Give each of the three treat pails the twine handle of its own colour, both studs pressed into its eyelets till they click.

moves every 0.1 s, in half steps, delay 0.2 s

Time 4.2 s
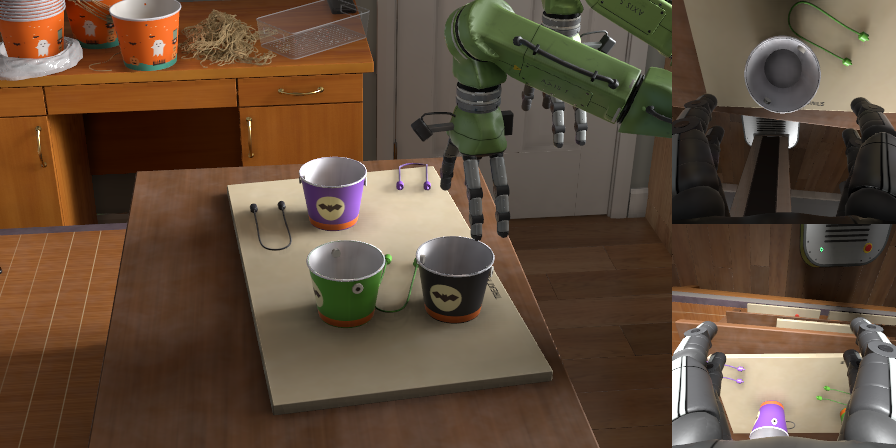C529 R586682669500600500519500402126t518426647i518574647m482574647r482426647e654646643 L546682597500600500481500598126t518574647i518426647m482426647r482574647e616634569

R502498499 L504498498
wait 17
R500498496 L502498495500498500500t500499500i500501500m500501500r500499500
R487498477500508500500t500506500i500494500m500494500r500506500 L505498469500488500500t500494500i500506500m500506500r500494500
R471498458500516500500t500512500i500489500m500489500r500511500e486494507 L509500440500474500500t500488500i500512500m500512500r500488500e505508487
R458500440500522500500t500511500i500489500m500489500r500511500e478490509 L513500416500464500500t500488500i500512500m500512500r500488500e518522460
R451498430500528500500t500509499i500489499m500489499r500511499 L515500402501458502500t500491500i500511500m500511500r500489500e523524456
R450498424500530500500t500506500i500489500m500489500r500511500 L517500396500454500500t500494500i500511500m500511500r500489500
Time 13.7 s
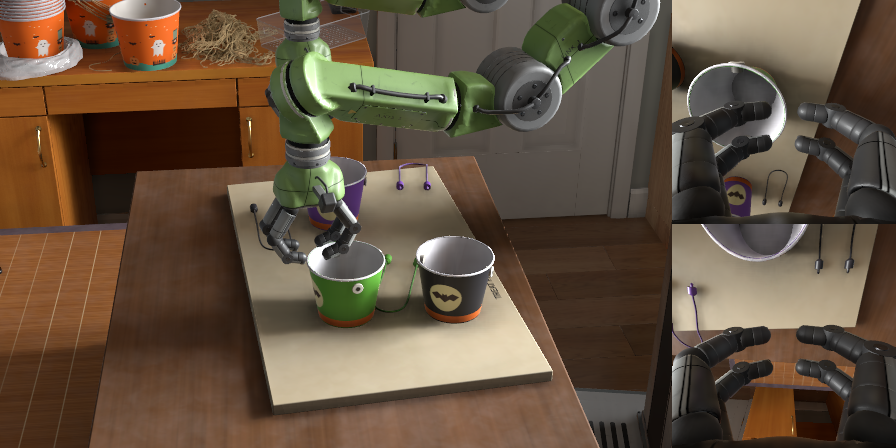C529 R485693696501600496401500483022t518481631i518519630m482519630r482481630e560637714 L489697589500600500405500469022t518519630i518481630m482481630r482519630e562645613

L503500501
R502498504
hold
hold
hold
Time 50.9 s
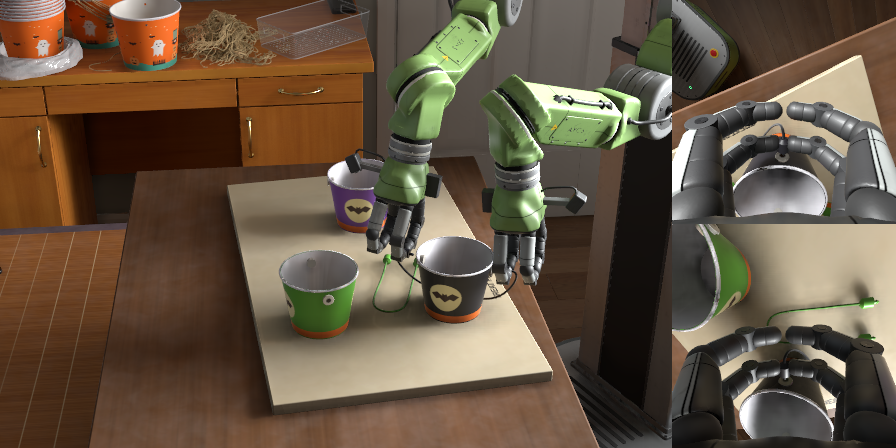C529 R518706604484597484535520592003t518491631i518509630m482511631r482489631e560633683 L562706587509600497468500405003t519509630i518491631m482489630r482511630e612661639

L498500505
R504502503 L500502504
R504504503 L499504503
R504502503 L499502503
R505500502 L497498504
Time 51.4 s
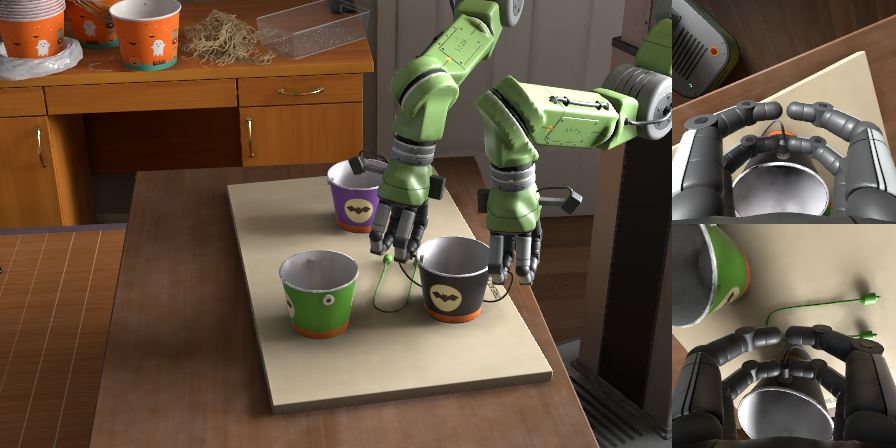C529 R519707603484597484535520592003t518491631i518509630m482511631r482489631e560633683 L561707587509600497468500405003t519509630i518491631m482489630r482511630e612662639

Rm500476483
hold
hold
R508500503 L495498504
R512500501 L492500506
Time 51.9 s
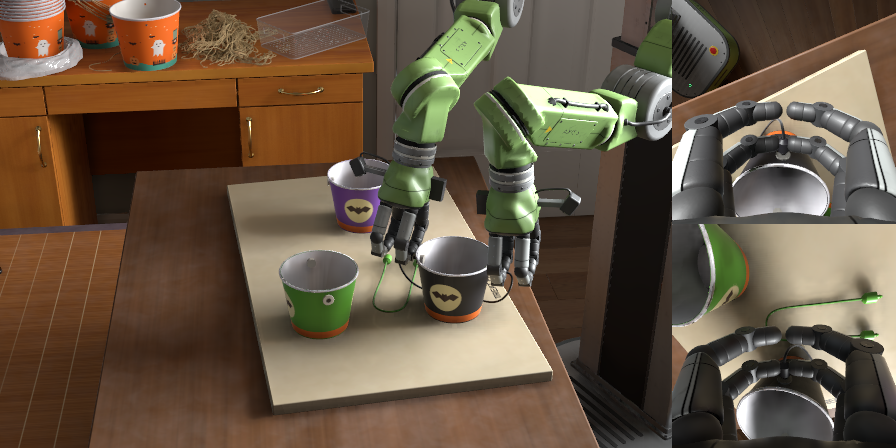C529 R519707603484597484534521592003t518491631i518509630m482511631r482489631e561633683 L561707588509600497468500405003t519509630i518491631m482489630r482511630e612662639

R515502499r500524483 L491500509
R517502498 L489498510
Rm500475483 L489498510
R515502499 L489498510
L493498508
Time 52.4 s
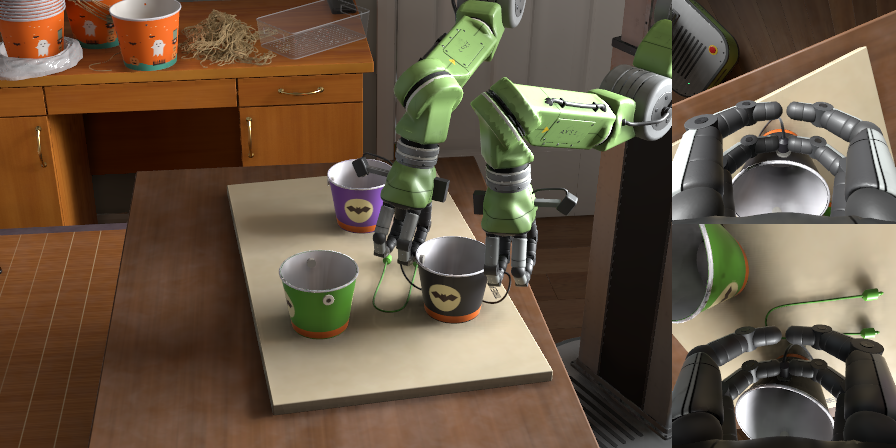C529 R520707603483597484534521592003t518491631i518509630m482511630r482489631e561634683 L560707588509600497468500405003t519509630i518491631m482489630r482511630e611662639

R511500499r500525483
R505500502 L499498503
R504500503 L503498501
R500498504 L504498503
R498498505 L505498502
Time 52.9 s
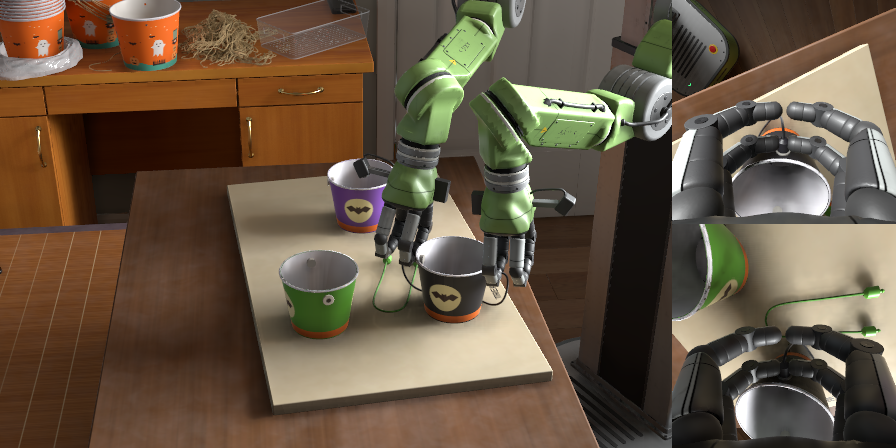C529 R521708603484597484534521592003t518491631i518509630m482511630r482489631e561634683 L559707588509600497468500405003t519509630i518491631m482489630r482511631e611662639

hold
hold
R500500504t500497500i500503501m500478484r500522484 L501500502t500503500i500497500m500523483r500477482
R502502504t500491500i500509501m500484486r500516486 Lt500509500i500491500m500517485r500483484
Rt500491500i500509500m500486486r500514486 L499502503t500509500i500491500m500515486r500485485
R504502503m500487487r500513487 L499502503m500513487r500487486
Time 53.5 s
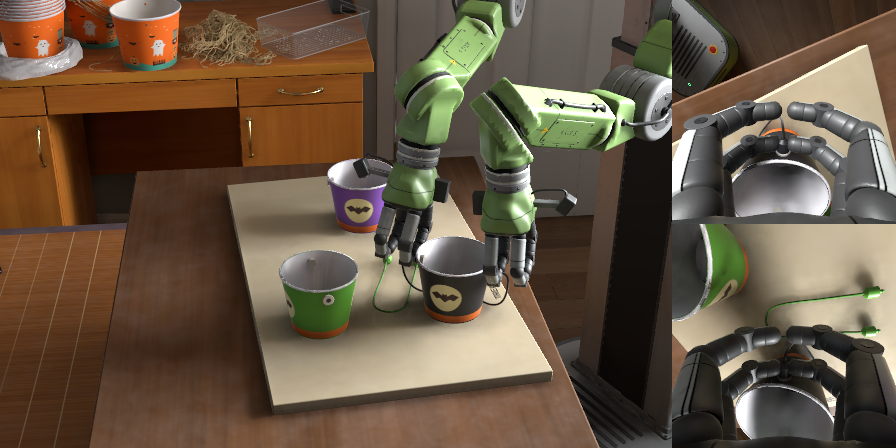C529 R521708603484597484534521592009t518488631i518512631m482511630r482489630e561634683 L560707588509600497468500405009t519513630i518488630m482489630r482511630e611662639

R503500501m500489490r500511490 L499500503m500512490r500488489
R503500501m500490492r500510492 L499500503m500510492r500490491
Rm500491494r500509494 Lm500509494r500491493
Rm500492495r500507496 Lm500508495r500492495
R502498504m500494497r500506497 L502498504m500507497r500493497
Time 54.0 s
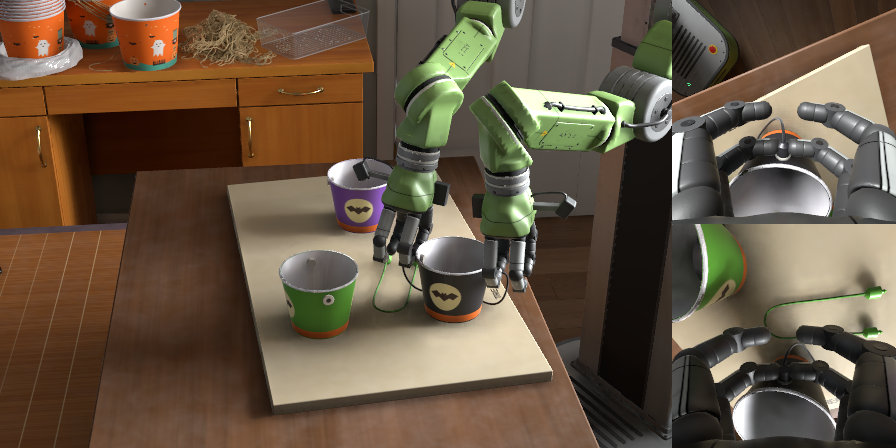C529 R520709602484597485535520592022t518481631i518519630m482512626r482488625e561633682 L560708588509600497468500405022t519519630i518481631m482489625r482512625e611662639

Rm500495498r500505498 Lm500505498r500494498
R502496504m500496499r500504499 Lm500504499r500495499
Rm500498500r500503500 Lm500502500r500497500
Rm500499501r500501501 Lm500501501r500498501
Rm500500501r500500502 Lm500500501r500499501
Rm500501502r500499502 Lm500499502r500500502
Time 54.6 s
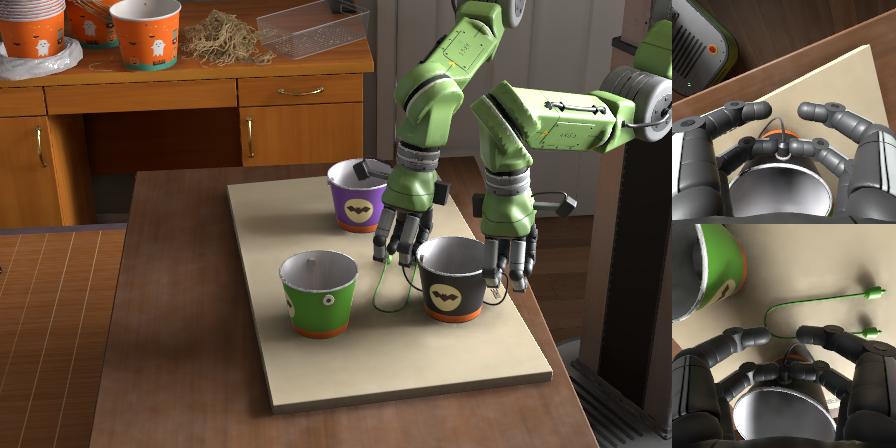C529 R520709603484597484535520592022t518481631i518519630m482512626r482488626e561634683 L560708588509600497468500405022t519519630i518481631m482488626r482512626e611662639

Rm500502502r500498502 L501498502m500498502r500501502
R499486507m500503502r500498502 L503484501m500497502r500502502
R498458514m500504502r500497502 L507458501m500496502r500503502
R500446536502508499500m500504501r500496501 L510446520500488500500m500496501r500504501
R504454567504520498500m500504501 L512454552500472500500r500504501
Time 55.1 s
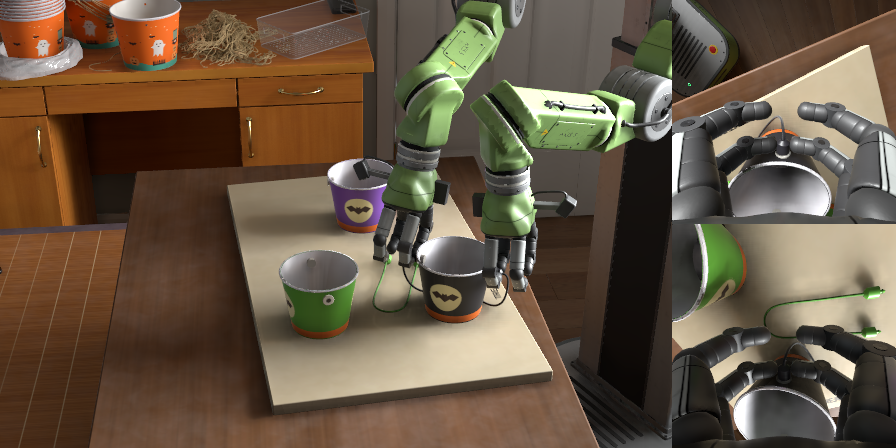C529 R520708603484597484534520592022t518481631i518519630m482514629r482485629e561634683 L560707588509600497468500405022t519519630i518481631m482486629r482514629e611662639

R505474593503530496500 L512476581500458500500
R507496606505536496500 L509498600500446500500m500499500r500502500
R510506608506540495500r500499500 L505514607500442500500
R512506607506542495500 L504518605501444502500
R509502607506542495500 L505514602503444501500
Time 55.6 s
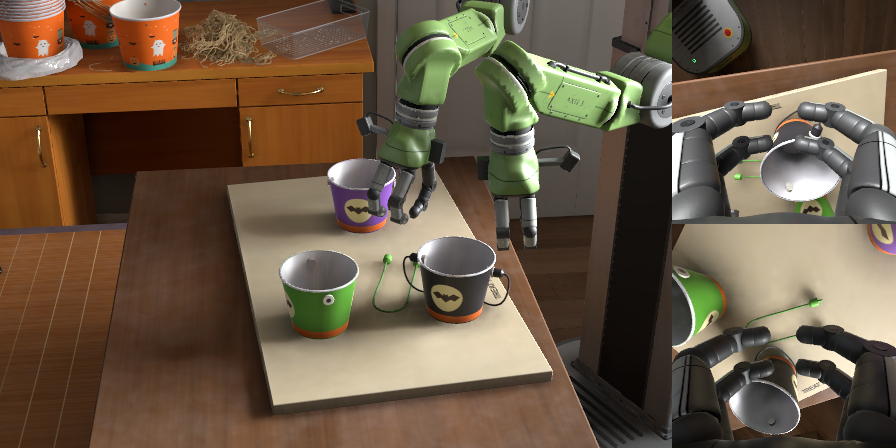C529 R521699621483598489552519583022t518481631i518519630m482519630r482482630e565642697 L562699603509600499497499400022t519519630i518481631m482482630r482518631e616660647

R511498606504540494500 L507512601503444501500
R511496606504538494500 L507512601501446502500
R512494607505540493500 L505510602501446502500
R512494607505540493500 L502508601503444501500
R511498606504540494500 L502508601502444499500
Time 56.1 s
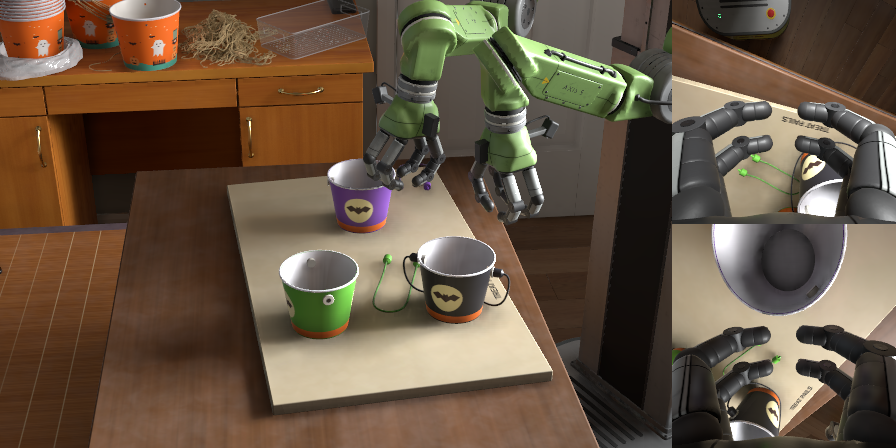C529 R523699652486599498582513556022t518481631i518519630m482519630r482481630e572651720 L563703632506600503551499414022t519519630i518481631m482481630r482519631e628664658

R512506603504540494500 L500508602500444500500
R511514601503542492500 L500508605501442502500
R508526598503542492500 L498508606501442502500
R506542590504542489500 L495506605501440502500
R503554581502538490500 L496508597501444502500
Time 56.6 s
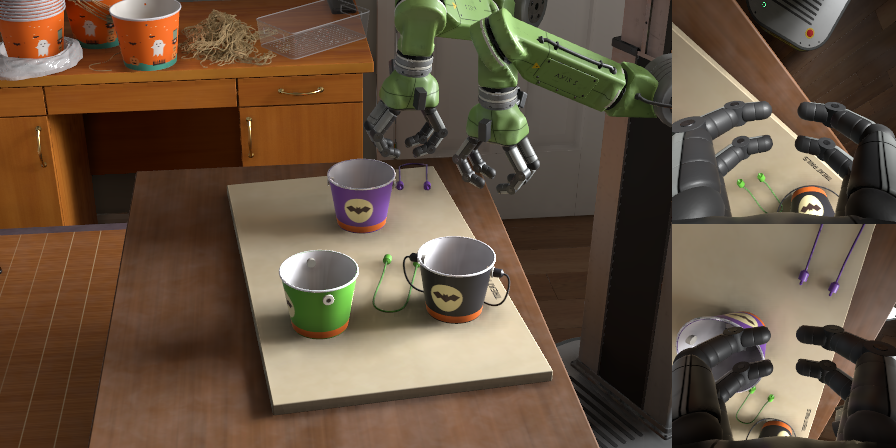C529 R526699677491600503596508526022t518481631i518519630m482519630r482481630e578653734 L562705657504600504585499447022t519519630i518481631m482481630r482519631e632667661

R503560565501532493500 L494514585503452501500
R502556546502522495500 L496522560503466501500
R502550523501512497500 L498532532502482499500
R502536508e504504505 L501530511
R503516501500502500500 L501514502503498501500
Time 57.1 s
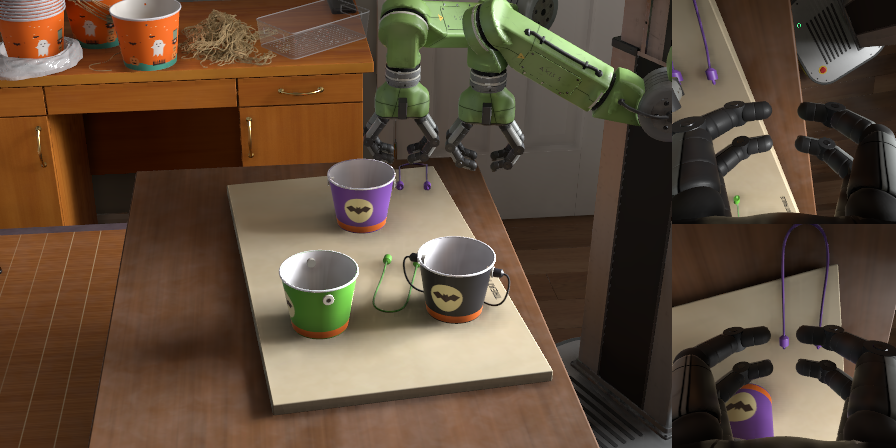C529 R526713697500600505600500495022t518481631i518519630m482519630r482481630e584659743 L560708680501600505599500490022t519519630i518481631m482481630r482519631e630674662

hold
hold
hold
hold
hold
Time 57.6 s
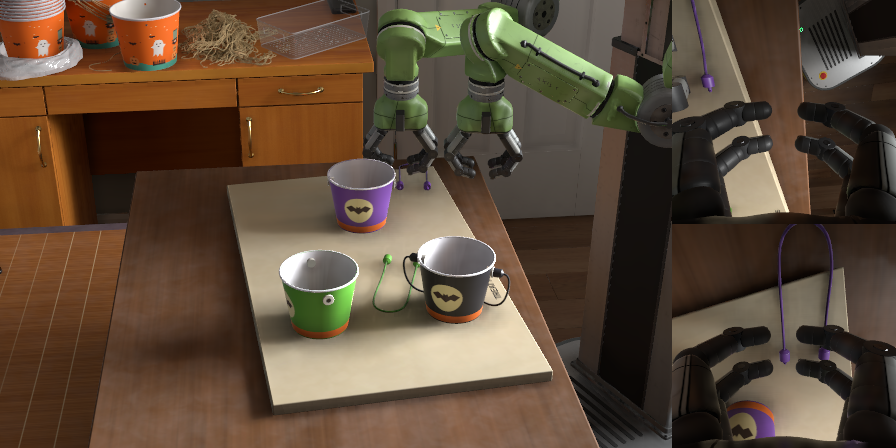C529 R526718697501600505600500493022t518481631i518519630m482519630r482481630e584660744 L560712682501600506600500493022t519519630i518481631m482481630r482519631e630676662

L504498498
hold
hold
hold
R502510499500498500500
R502522499500496500500
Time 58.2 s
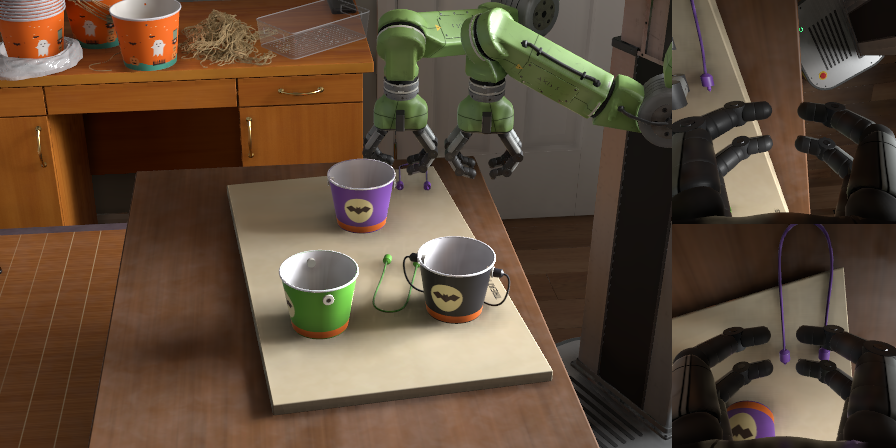C529 R526718697501600505600500493022t518481631i518519630m482519630r482481630e584660744 L560712681501600506600500493022t519519630i518481631m482481630r482519631e631676662

R502526499500496500500
R502522499
R503518501
R503512501
R503508501
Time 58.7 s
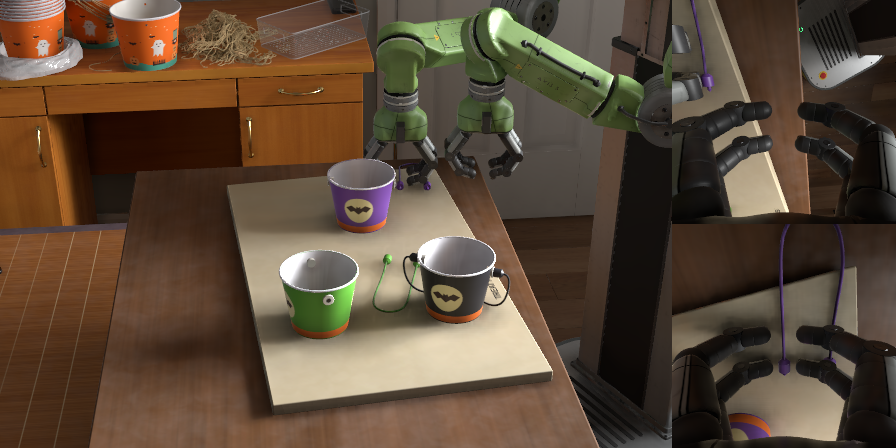C529 R526724697501600505600499495022t518481631i518519630m482519630r482481630e584661744 L560712681501600506600500493022t519519630i518481631m482481630r482519631e631676662

hold
Rt500505500i500495500m500497501r500505500
hold
Rt500505500i500495500m500497501r500505500
Rt500503500i500496500m500496501r500505501
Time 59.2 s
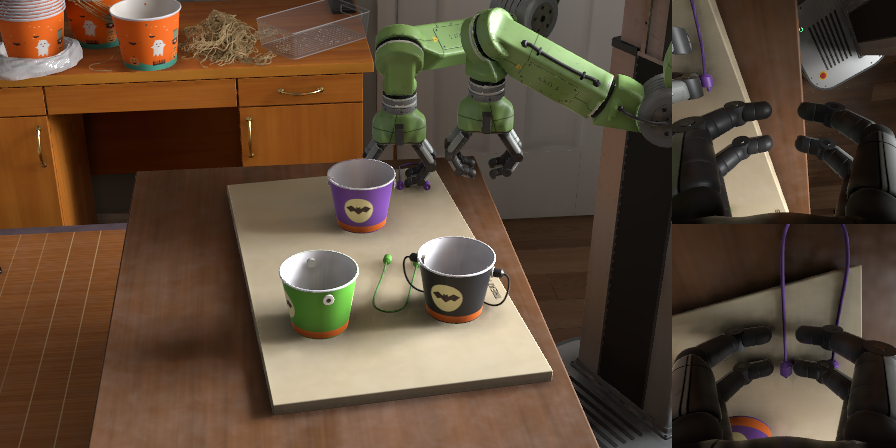C529 R526725697501600505600499495015t518485631i518516630m482515630r482484630e584662744 L560712681501600506600500493022t519519630i518481631m482481630r482519631e631676662

Rt500499500i500499500m500499500r500500501
Rt500503498i500493497m500493497r500507497
Rt500508494i500485491m500485491r500515491
Rt500514490i500479485m500478485r500522485
Rt500510494i500485490m500481488r500519488
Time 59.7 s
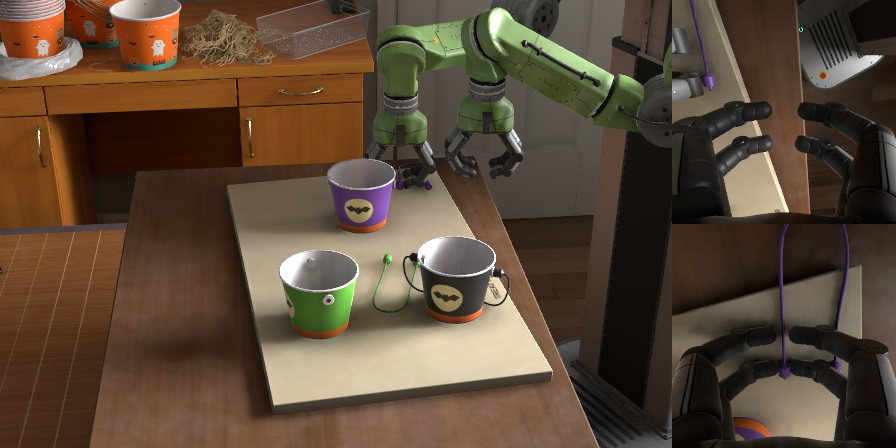C529 R526725697501600505600499495007t518488630i518510629m482512630r482487630e584662744 L560712681501600506600500493022t519519630i518481631m482481630r482519631e631676662

Rt500497504i500507505m500500502r500500502
R503492501
R503480501t500495504i500508504r500500502
R493474508t500498501 L492502506
R479472521i500501501 L477506518
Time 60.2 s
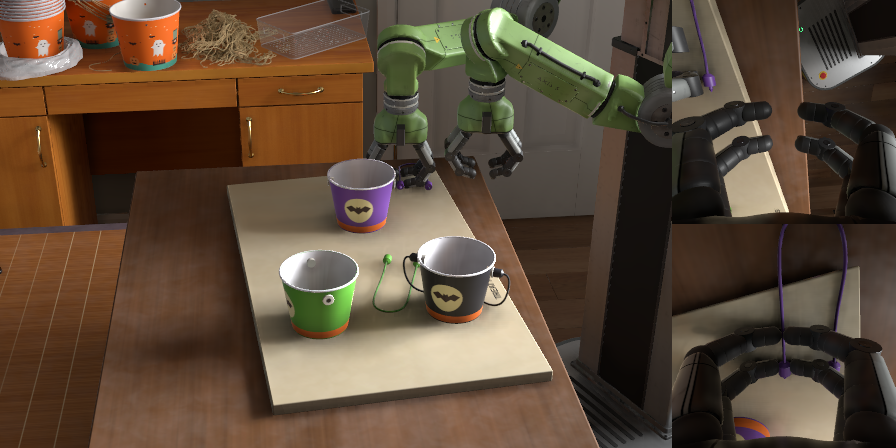C529 R526724697501600505600499495003t518490630i518509629m482513631r482487631e584662744 L560712681501600506600500493022t519519630i518481631m482481630r482519631e631676662

R462476541t500502499i500498499m500496498r500504498 L459510531
R447482555t500505497i500492496m500491495r500509495 L443514543
R440488560t500509496i500487493m500486492r500514492 L437516548
R446490557t500510494i500486491m500483489r500517489 L440514547
R455488549t500506497i500491495m500484491r500515491 L450510540501498502500
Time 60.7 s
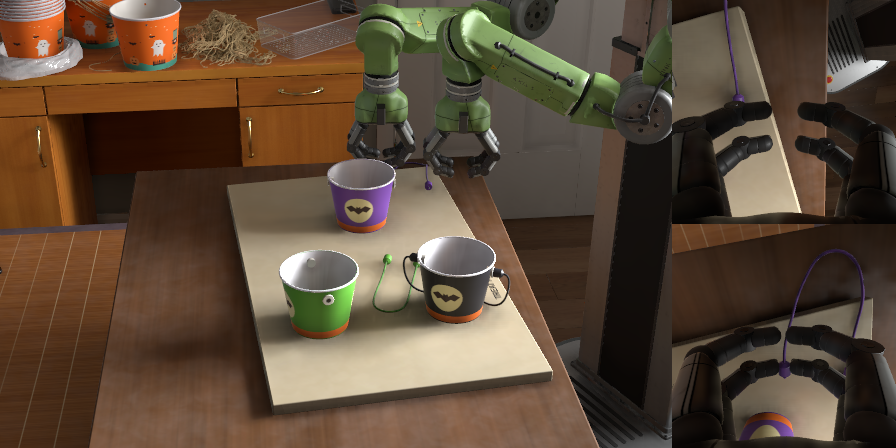C529 R515718708501600505600499495000t518493628i518506627m482512631r482488631e581659743 L548716690501600505600499493022t519519630i518481631m482481630r482519631e618675666

R466490536t500497503i500504503m500498500r500502500 L462506532
R480492523t500495503i500505503 L476504520501498502500
R494496510i500505503m500497500r500503500 L491502509
hold
hold
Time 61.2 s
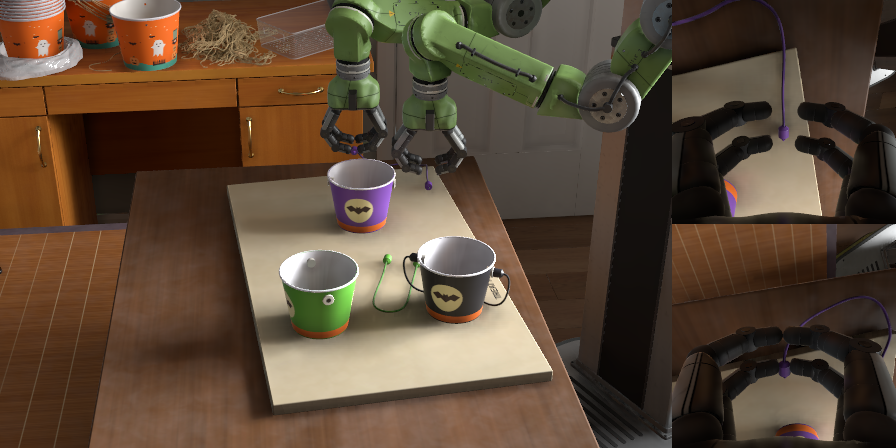C529 R506716717501600505600499495003t518490630i518509630m482512632r482487632e577658743 L538718697501600505600499494022t519519630i518481631m482481630r482519631e609672670

Rm500495498r500505498
Rt500501500i500499500r500506498
Rm500494497
R503498496r500506497
Rm500493496r500507497
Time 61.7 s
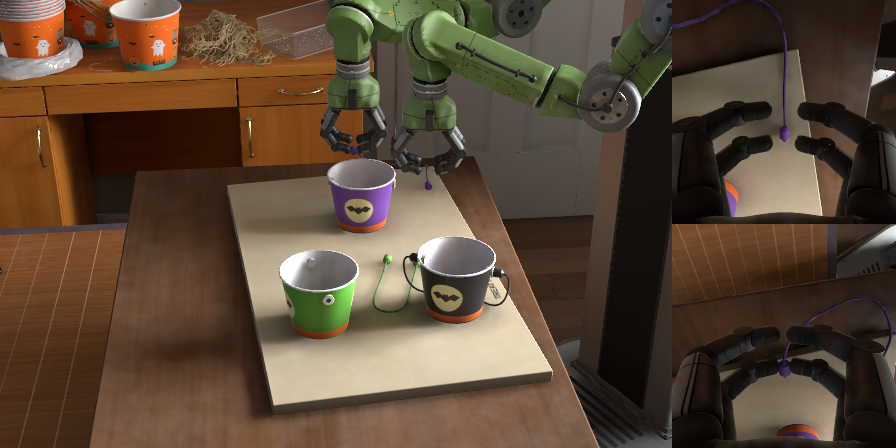C529 R506716717501600505600499495004t518490631i518510631m482512632r482488632e577658743 L538718697501600506600499495022t519519630i518481631m482481630r482519631e609672670

Rr500507496
Rm500492496
Rm500492496r500508496
Rr500508496
Rm500491495r500508495 L504502498
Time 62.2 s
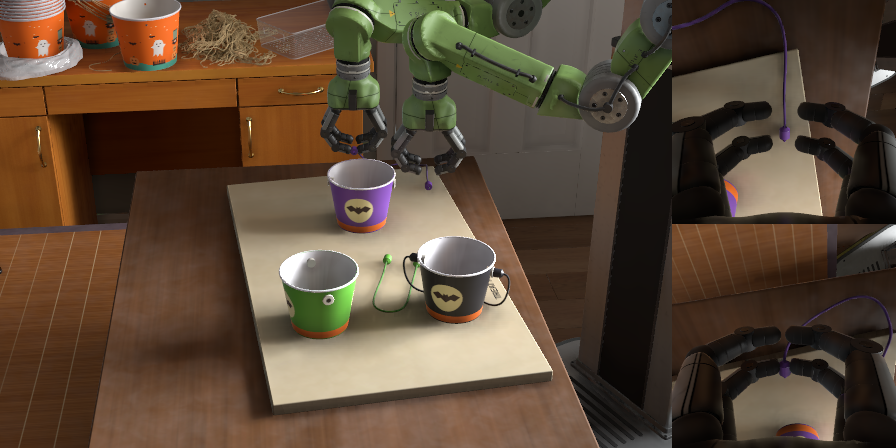C529 R506716716501600505600499495003t518490631i518509630m482512632r482488632e577658743 L538718697501600506600500495022t519519630i518481631m482481630r482519631e609672670

L505512496500498500500
Rm500490495r500509495 L505522496
Rm500490495 L503524496
L503522496
Rm500489494r500510495 L502518499
L502512499
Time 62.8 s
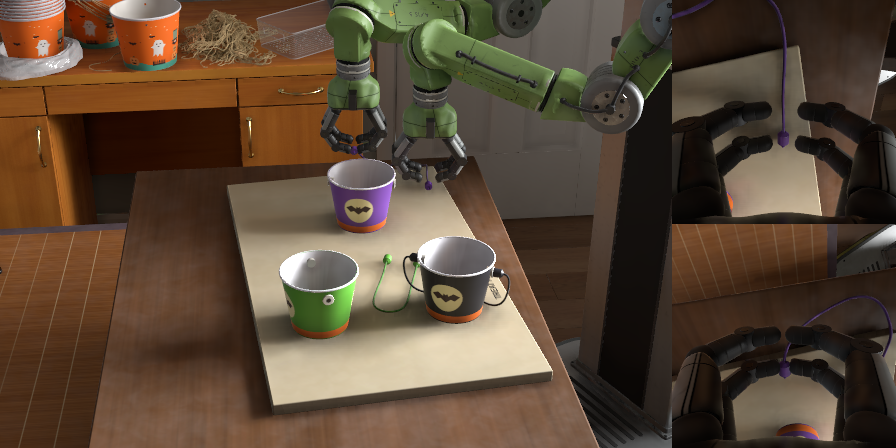C529 R506716716501600505600499495003t518490631i518509630m482512631r482488631e577658743 L539722696501600506600499495022t519519630i518481631m482481630r482519631e610673670

hold
Rr500511494
Rm500488493 Lt500496500i500504500m500503500r500497500
Lt500495500i500505500m500504500r500496500
Li500505500r500496500
Rm500488493r500512494 L503500501t500497501i500505500m500504501r500496501
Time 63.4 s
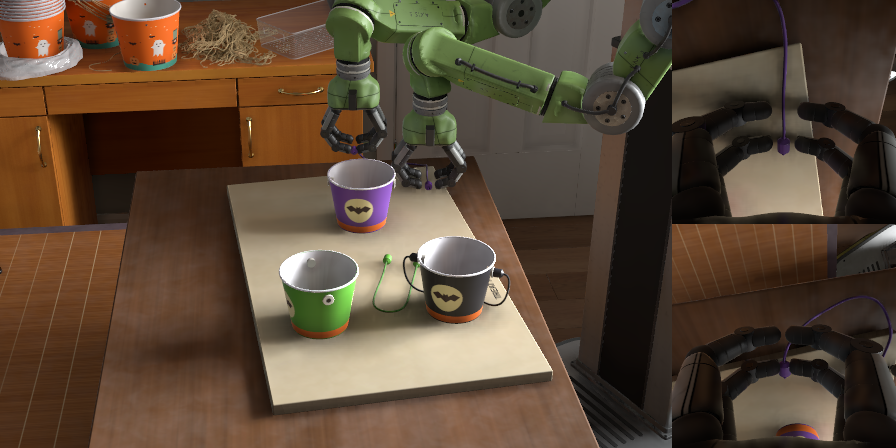C529 R506716716501600505600499495003t518490631i518509630m482512631r482488631e577658743 L539725696501600505600499495020t519518630i518482631m482482630r482519630e611673669

Rm500487493r500512493 Lt500497501m500504501r500496501
Lt499500500i500501500m500501501r500499501
Lt500497497i500508496m500507496r500493496
Rr500513493 Lt500492494i500515491m500514491r500486491
Rm500486493 L502498499t500489492i500518488m500518488r500482488
